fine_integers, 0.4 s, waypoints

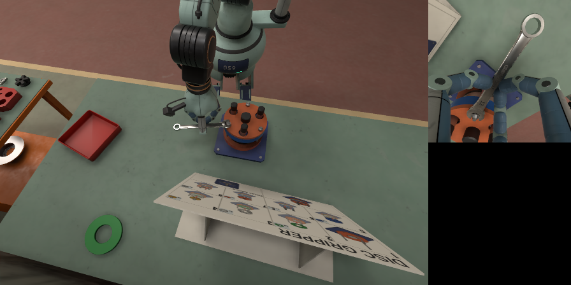R 479 -121 108, 6 1 -100, -100 -3 -6, 7, tips 0 -19 133, 6 4 133, -7 5 133. Base. Camera 817 -82 614, -48 -1 -88, 1 100 -2
47924,-12117,10843,-22156,21547,-497,735,0,-1936,13316,632,407,13317,-666,469,13284,0,0,0

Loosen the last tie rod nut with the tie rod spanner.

48925,-11923,10843,-23519,20038,-444,0,0,-1500,13081,159,38,12960,-215,176,12945,-3,33,-1
